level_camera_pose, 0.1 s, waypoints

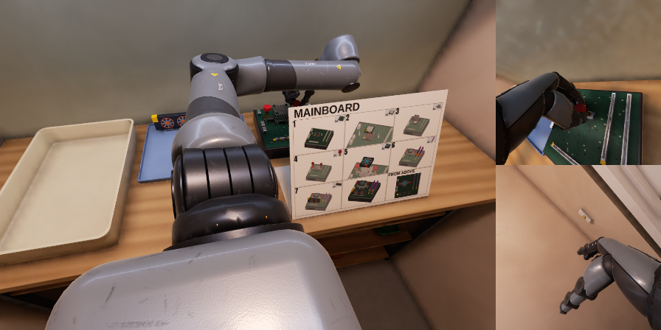R 511 173 -279, 66 4 75, 75 -8 -65, 96, tips 17 -13 122, 29 106 123, 6 107 125, -18 107 121. L 169 452 680, 1 100 1, 79 0 -61, 16, tips 17 -30 123, 25 -63 124, 6 -63 124, -14 -43 56. Head 79 49. Camera 579, 0 75 66, 100 0 0
R628543180566504575575492435096t500500500i500500500m500500500r500500500 L542613420501600501579500439016t500500500i500500500m500500500r500500500 E500500

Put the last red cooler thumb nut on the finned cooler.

R628543180566504575575492434096 L542614420501600500573499431002t501483495i499509498m500508497r500501501 E499500
